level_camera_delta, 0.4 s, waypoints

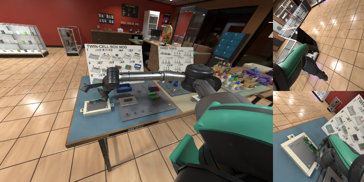R -157 362 397, -3 100 4, -61 -5 79, 0, tips 18 35 106, 19 56 108, 6 44 65, -10 42 58, -22 41 53. L -543 102 -4, 0 100 0, 95 0 -31, 96, tips 15 12 123, 21 -106 124, 4 -106 125, -13 -107 122, -28 -104 102. Base. Head -40 30. Camera 399, 5 59 81, 100 -9 0

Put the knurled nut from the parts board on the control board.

R500503500t500502499i500498499m500500500r500500500l501499500 L500500500
